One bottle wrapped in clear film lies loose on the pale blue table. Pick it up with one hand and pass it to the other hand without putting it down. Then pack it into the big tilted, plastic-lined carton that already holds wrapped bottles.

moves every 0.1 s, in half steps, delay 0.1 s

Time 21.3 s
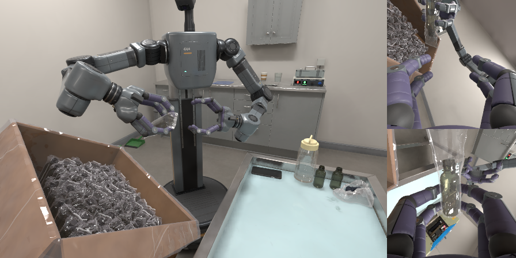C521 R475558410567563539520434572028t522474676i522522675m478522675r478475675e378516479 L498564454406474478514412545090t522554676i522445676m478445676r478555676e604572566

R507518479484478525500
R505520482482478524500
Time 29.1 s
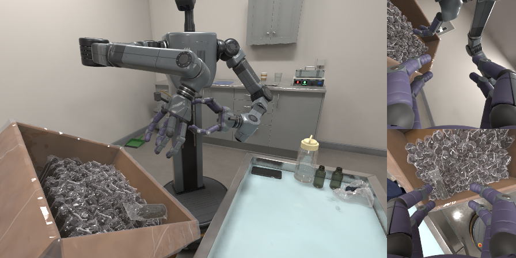C521 R468574401451583473451499587081t522450676i522550676m478550676r478450676e404500459 L498564454406474478514412545090t522554676i522445676m478445676r478555676e604572566

hold
hold
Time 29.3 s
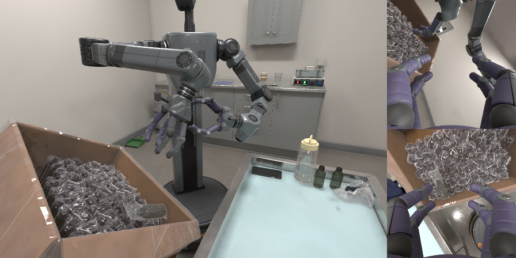C521 R468574401450583473451499587081t522450676i522550676m478550676r478450676e404500459 L498564454406474478514412545090t522554676i522445676m478445676r478555676e604572566

hold
hold
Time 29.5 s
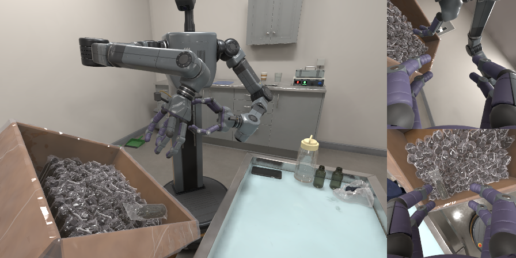C521 R468574401451583473451499587081t522450676i522550676m478550676r478450676e404500459 L498564454406474478514412545090t522554676i522445676m478445676r478555676e604572566

done
